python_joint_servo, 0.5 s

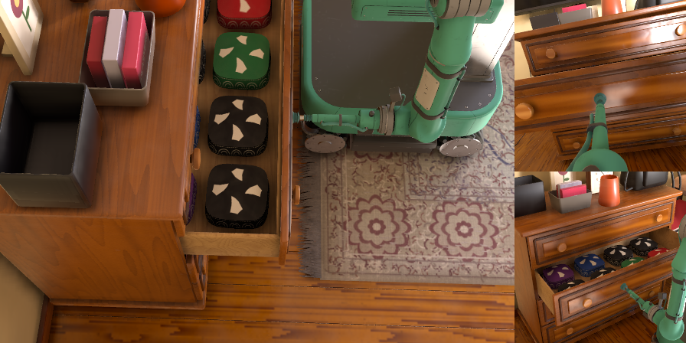R joints -97 50 63 63 -119 110 140, 319 385 59, 100 0 0, 0 -100 0, 0. Torso joints 295. Camera 369 1162 1446, 1 -42 -91, -100 -3 0
arm.servo_j([-1.691, 0.875, 1.097, 1.100, -2.077, 1.922, 2.452])
arm.gripper.move(0.000)
torso.move(0.295)

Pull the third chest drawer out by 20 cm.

arm.servo_j([-1.703, 0.846, 1.105, 1.115, -2.047, 1.889, 2.467])
arm.gripper.move(0.040)
